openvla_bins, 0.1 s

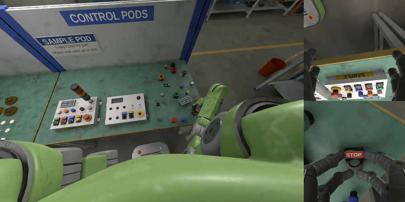R 350 83 801, -17 56 81, 56 73 -39, 29, tips 18 -23 146, 18 23 146, -18 10 143, -18 -9 143. L -587 343 545, 3 16 99, -99 -9 5, 126, tips 18 74 147, 18 -74 147, -18 -74 147, -18 74 147. Base. Head -10 62. Camera 767, 0 -47 -88

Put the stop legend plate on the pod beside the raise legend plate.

124 122 122 128 128 128 30 128 128 128 128 128 128 128 128 128 128 128 128 128 128 128 128 128 128 255 128 128 128 128 128 128 128 128 128 128 128 128 128 128 128 128 128
